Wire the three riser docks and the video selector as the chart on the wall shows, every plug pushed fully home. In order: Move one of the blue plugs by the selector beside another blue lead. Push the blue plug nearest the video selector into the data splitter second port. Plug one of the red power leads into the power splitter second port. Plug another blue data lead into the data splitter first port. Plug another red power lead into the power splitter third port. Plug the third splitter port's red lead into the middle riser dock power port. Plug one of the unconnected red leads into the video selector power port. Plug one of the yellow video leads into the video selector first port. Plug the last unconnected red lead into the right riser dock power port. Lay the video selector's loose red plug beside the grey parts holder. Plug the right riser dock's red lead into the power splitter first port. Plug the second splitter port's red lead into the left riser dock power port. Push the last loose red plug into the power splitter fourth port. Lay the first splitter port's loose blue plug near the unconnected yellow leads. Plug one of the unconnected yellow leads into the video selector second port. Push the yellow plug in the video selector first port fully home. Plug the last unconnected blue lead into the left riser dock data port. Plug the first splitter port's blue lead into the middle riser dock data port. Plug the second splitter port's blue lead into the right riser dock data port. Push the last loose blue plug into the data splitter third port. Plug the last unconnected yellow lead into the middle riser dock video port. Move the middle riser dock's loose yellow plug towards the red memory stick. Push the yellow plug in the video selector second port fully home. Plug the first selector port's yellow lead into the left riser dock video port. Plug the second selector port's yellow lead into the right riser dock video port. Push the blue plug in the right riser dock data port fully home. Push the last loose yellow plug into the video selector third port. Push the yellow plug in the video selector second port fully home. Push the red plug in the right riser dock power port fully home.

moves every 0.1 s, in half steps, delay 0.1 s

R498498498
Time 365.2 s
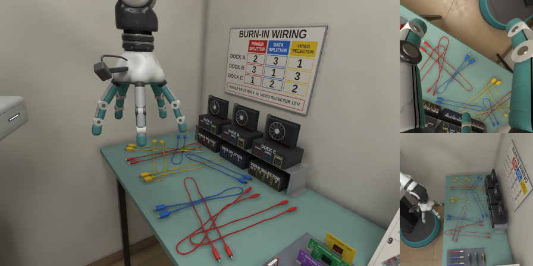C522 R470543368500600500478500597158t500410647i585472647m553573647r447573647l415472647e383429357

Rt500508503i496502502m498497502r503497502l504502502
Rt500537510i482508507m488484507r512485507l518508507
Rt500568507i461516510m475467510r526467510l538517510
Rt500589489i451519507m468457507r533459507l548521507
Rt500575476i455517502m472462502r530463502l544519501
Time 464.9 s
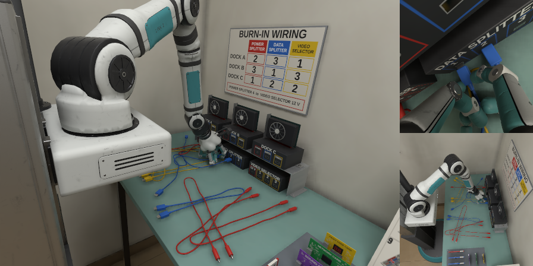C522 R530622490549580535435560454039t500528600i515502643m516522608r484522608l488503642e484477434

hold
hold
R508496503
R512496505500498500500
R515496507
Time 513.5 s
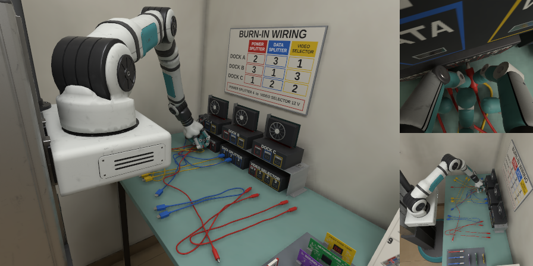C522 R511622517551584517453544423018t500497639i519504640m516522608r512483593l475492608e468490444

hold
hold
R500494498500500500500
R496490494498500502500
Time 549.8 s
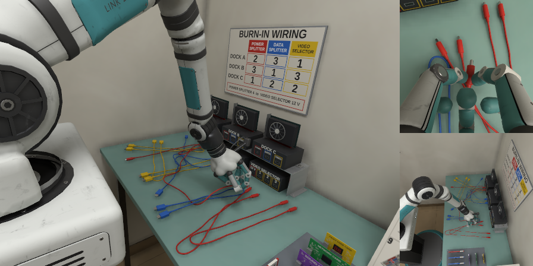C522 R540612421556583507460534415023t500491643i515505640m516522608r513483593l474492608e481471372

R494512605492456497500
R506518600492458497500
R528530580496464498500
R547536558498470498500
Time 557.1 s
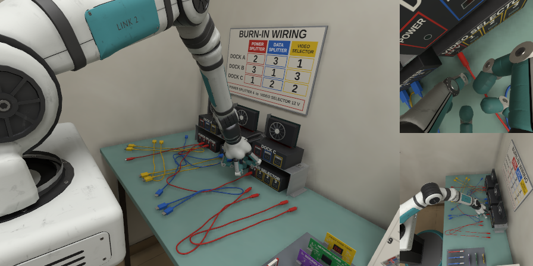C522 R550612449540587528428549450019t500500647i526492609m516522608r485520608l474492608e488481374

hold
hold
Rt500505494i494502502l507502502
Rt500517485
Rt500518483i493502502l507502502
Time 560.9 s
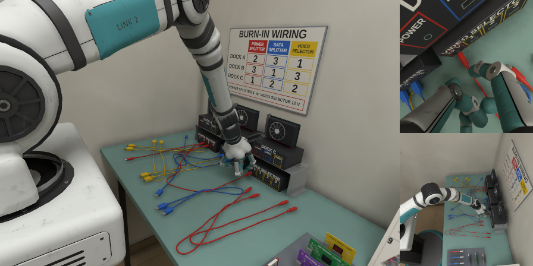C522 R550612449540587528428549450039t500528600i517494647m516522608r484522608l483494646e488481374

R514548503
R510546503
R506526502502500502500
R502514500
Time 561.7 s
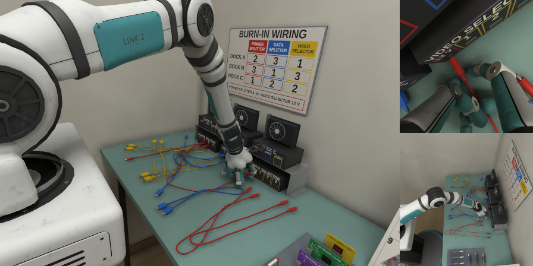C522 R553623450539588528428548450039t500528600i517494647m516522608r484522608l483494646e491490376

Ri491503499l509503499
Ri490503499
Ri489503498l510503498
Ri492502497l508503498
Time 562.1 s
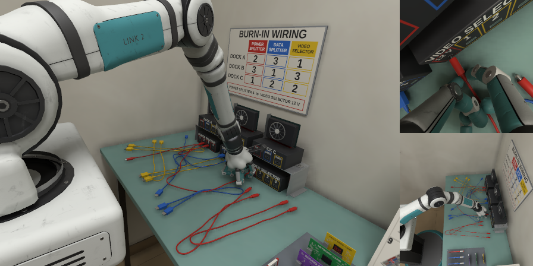C522 R553623450539588528428548450039t500528600i509497646m516522608r484522608l490497646e491490376

Ri492502496l508503497
Ri489504493l513504494
Ri484504491l516505491
Ri482504489l518505488
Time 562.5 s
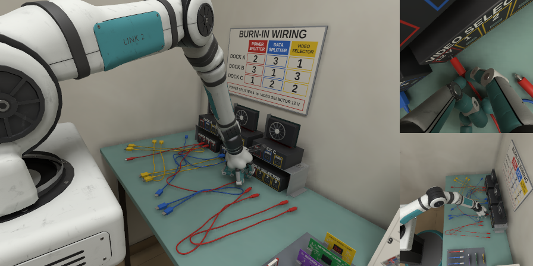C522 R553623450539588528428548450039t500528600i509499647m516522608r484522608l493499647e491490376

Ri481503487l518504488
Ri480501487l518502488
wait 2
R500496500
R500494500
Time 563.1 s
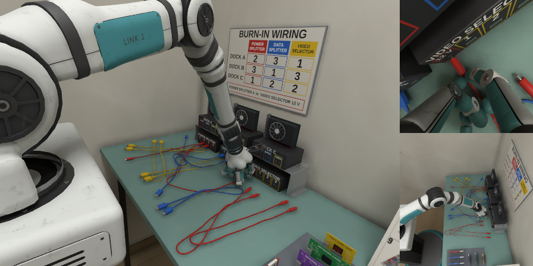C522 R553623450539588528428548450039t500528600i508499647m516522608r484522608l493499647e491491376

R496494496
R489496491
R483498485
R479494486
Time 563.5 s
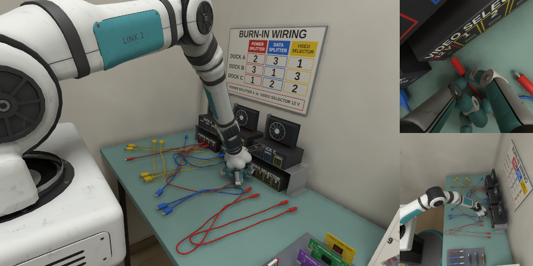C522 R551622449539588528428548450039t500528600i508499647m516522608r484522608l493499647e490489376

R475482490
R470470498
R460462521
R449460542
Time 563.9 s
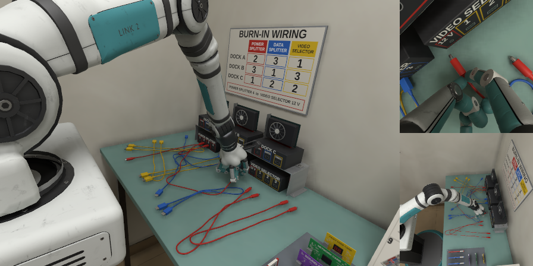C522 R544617450539587528428548450039t500528600i508499647m516522608r484522608l493499647e486483376

R446460556
R446462558
R449462560
R451462562
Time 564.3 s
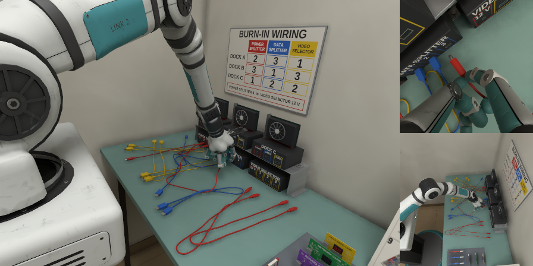C522 R533609464539588528428548450039t500528600i508499647m516522608r484522608l493499647e478482380

R451462562
R455462562500500498500
R463464559
R472470552
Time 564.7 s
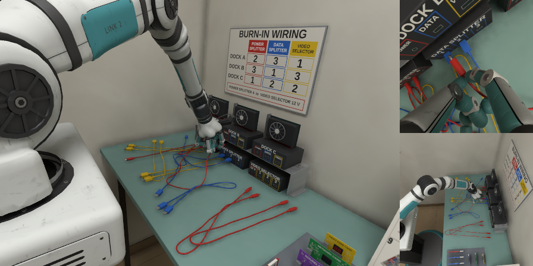C522 R523601478540587527428549450039t500528600i508499647m516522608r484522608l493499647e471484384

R491476539
R510484523
R511492509
hold
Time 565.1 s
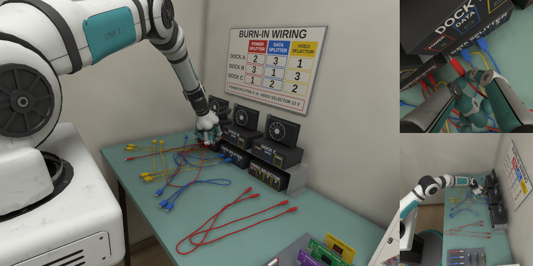C522 R523598485540587528428549450039t500528600i508499647m516522608r484522608l493499647e471488385

R500496496
hold
hold
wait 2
R508496505498510504500
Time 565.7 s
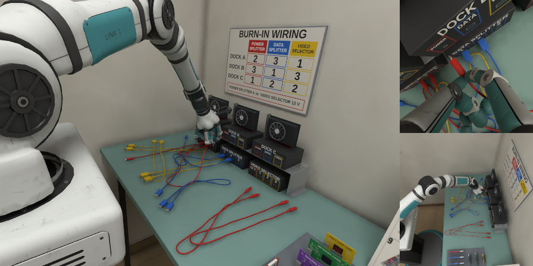C522 R523598484540587528428549450039t500528600i508499647m516522608r484522608l493499647e471488385

R513496513495520508500
R511498511496514506500
R508498505
R508496501
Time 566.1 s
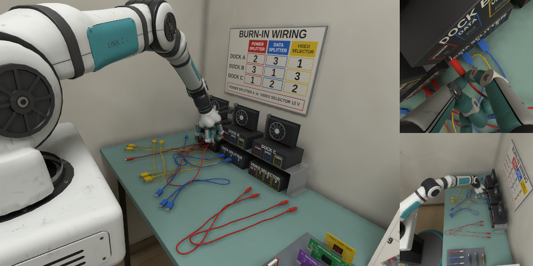C522 R525598487539590522422545456039t500528600i508499647m516522608r484522608l493499647e472495387

R506496502500500500500
R506498502i494500497l504500497
R508498501i491499494l506498495
Ri487498492l507496495
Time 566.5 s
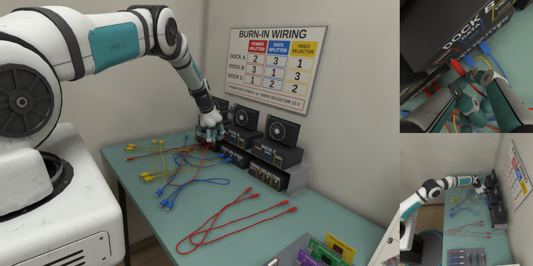C522 R527598488539590522422544456039t500528600i509500646m516522608r484522608l492500646e473497387

Ri485495491l511494493
Ri482494489l515493491
R502496500i480494487l519493490
hold
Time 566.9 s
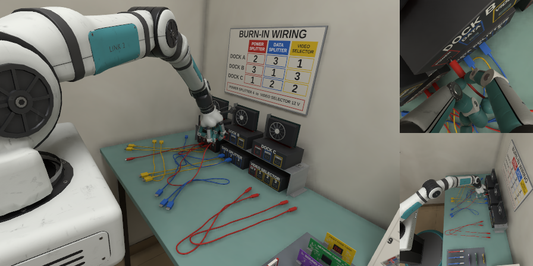C522 R527598488538590522422544456039t500528600i507498645m516522608r484522608l491498645e473497387

hold
hold
R510494503
R516494505
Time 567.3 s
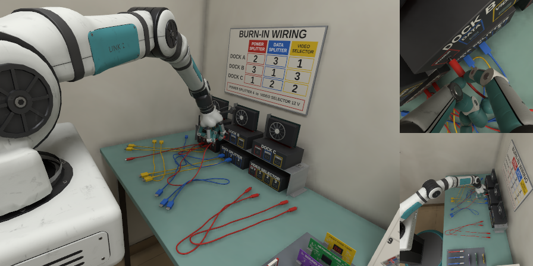C522 R527598488538590521422544456039t500528600i507498645m516522608r484522608l492498645e473498387

R519492509
R521492510i495501498l507500498
R521492512i492499498l510497497
R521492510i489495498l514491496
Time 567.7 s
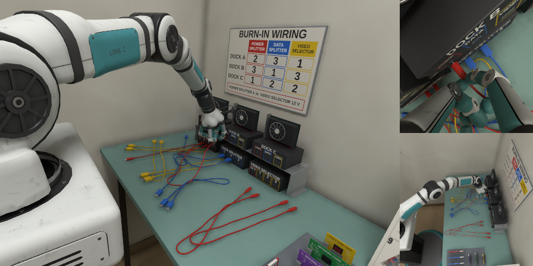C522 R529598489538590521422544456039t500528600i508503645m516522608r484522608l493505644e474501388

R517494507i485489496l513489496
Ri485490495l513489495
Ri485490493l511488495
hold
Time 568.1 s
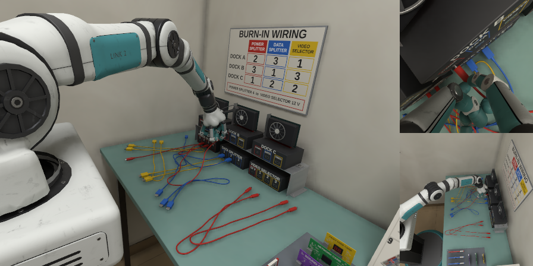C522 R530598489538590521422543456039t500528600i507507645m516522608r484522608l493509645e474502388

R512494505
R512488505
R510484505
R512484505
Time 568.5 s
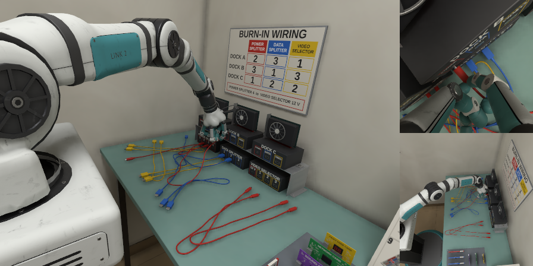C522 R530598489538590521421543456039t500528600i506507645m516522608r484522608l492509644e474502388

hold
R512490505
hold
hold
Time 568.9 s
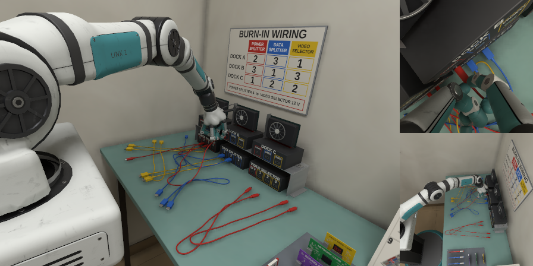C522 R530597490538590521421543456039t500528600i506507645m516522608r484522608l492509644e474502388

hold
R512490503
hold
R510492503
hold
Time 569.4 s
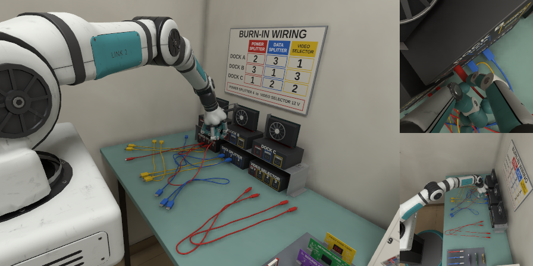C522 R531597490538590521422543456039t500528600i506505645m516522608r484522608l491508645e475502388

hold
R502494498
R496494494
R498494494
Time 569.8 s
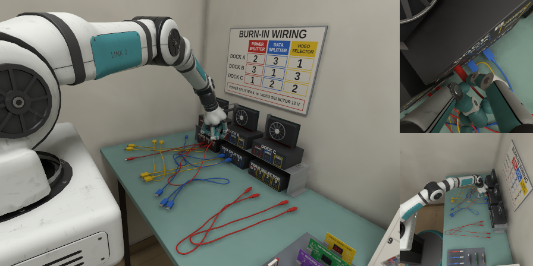C522 R530597489538590521422543456039t500528600i506502646m516522608r484522608l491506645e474500387

hold
hold
Ri486495492
Ri504497500l495497500
Ri509497501l491497501
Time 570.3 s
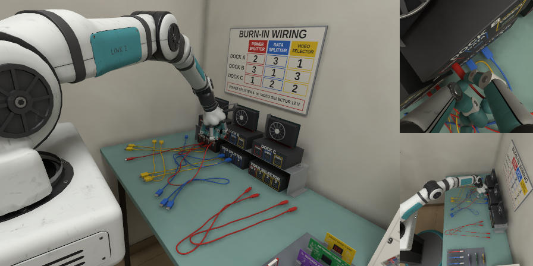C522 R530597489538590521422544456039t500528600i506499646m516522608r484522608l490504646e474499387

Ri509498501l491497501
Ri509498501l491498500
Ri509497500l492495500
Ri509496500l494493500
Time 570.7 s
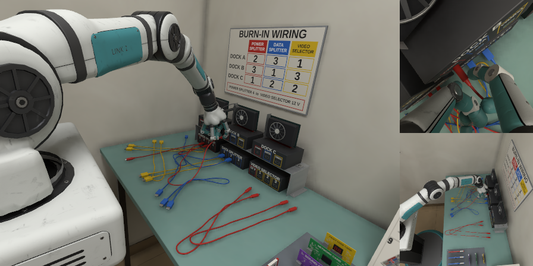C522 R530596489539590522422544456039t500528600i516496646m516522608r484522608l480500646e474499387

hold
Rl499496501
Ri502499501
hold
Rl500499500
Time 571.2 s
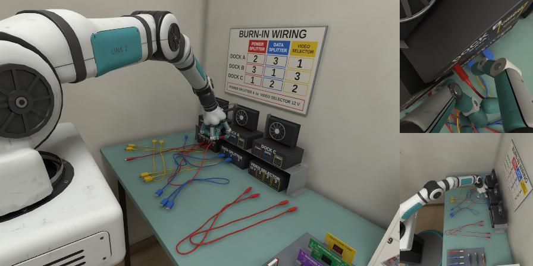C522 R530596489539590522422544456039t500528600i524493647m516522608r484522608l477493647e474499387

hold
hold
R485474487
R470452474500504500500
R466442455500516502500
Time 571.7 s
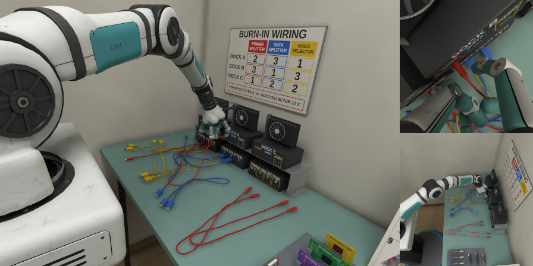C522 R527591487539589522422545457039t500528600i524493647m516522608r484522608l477493647e472491386

R471448436498532504500
R488460431496546506500
R507472433497554508500
R517482434497558510500
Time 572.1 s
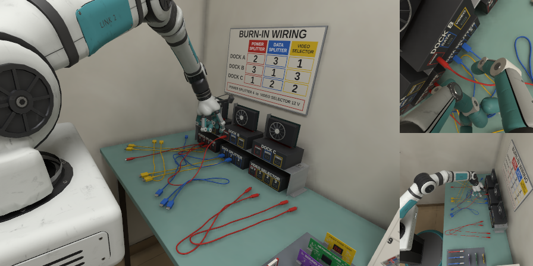C522 R524583473540591508410541483039t500528600i524493647m516522608r484522608l477493647e470478381

R519482434499558510500
R519484434499558510500
R521482436501558508500
R523484436501558508500
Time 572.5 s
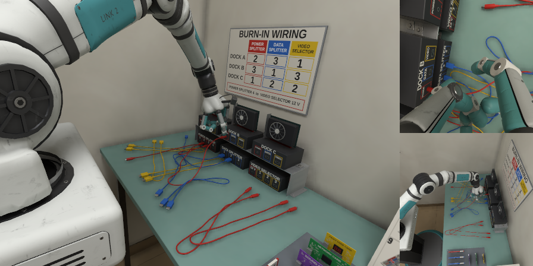C522 R528580459533594492409534524039t500528600i524493647m516522608r484522608l477492647e473475378

R523484436503558508500
R525486436503558508500
R523488436505558508500
R523486438505558508500
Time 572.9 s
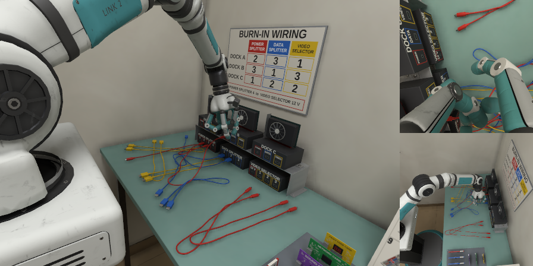C522 R533577445522596483427528562039t500528600i524493647m516522608r484522608l477492647e478471374

R525486436505556508500
R527486436504556506500
R527486436506556504500
R527486436506558504500
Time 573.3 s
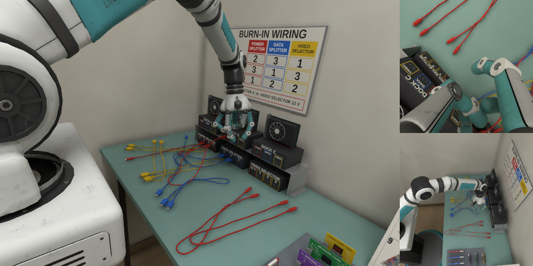C522 R538575431510598480459522588039t500528600i524493647m516522608r484522608l477492647e484466367

R527486436504558504500
R529486436504556504500
R531486435504556502500
R531484435504558502500
